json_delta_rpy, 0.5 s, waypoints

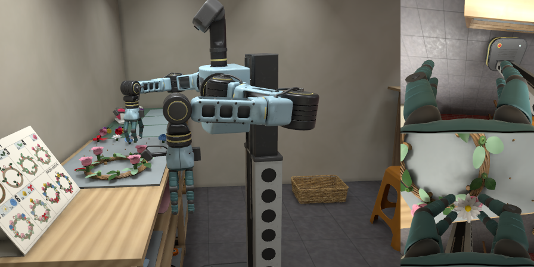R 425 -213 134, 2 3 -100, -24 -97 -4, 38, tips 18 -28 131, 19 27 131, -19 27 131, -19 -27 131. L 203 500 159, 0 0 -100, 0 -100 0, 112, tips 19 66 131, 19 -66 131, -19 -66 131, -19 66 131. Base. Camera 181 1267 513, -4 -97 -25, -100 5 -5

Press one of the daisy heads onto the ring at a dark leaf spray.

{"right": {"position": {"x": 37.8, "y": 145.1, "z": -7.6}, "rotation": {"roll": 0.5, "pitch": -0.3, "yaw": 0.0}, "grip": 0.31, "thumb": {"thumb_x": 0.0, "thumb_y": 0.8, "thumb_z": -0.5}, "index": {"index_x": 0.0, "index_y": -1.8, "index_z": -0.6}, "middle": {"middle_x": 0.0, "middle_y": -3.6, "middle_z": -1.2}, "ring": {"ring_x": 0.0, "ring_y": 3.3, "ring_z": -0.6}}, "left": {"position": {"x": 0.0, "y": 0.5, "z": -0.4}, "rotation": {"roll": -0.1, "pitch": 0.0, "yaw": 0.0}}}
